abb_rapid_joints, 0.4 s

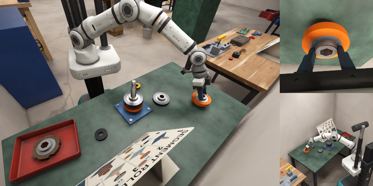R joints -44 54 65 -9 35 19, 646 528 68, 39 24 -89, -52 85 0, 45. Torso joints 441. Camera 955 -1 569, -63 30 -71, 38 92 5
MoveAbsJ [-43.5,54.2,64.9,-9.3,34.7,18.8], vmax, fine, tool0;
g_MoveTo 45.2;
Set_torso [440.5];

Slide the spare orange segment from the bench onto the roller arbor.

MoveAbsJ [-40.9,43.8,77.8,-8.9,31.9,17.3], vmax, fine, tool0;
g_MoveTo 35.3;
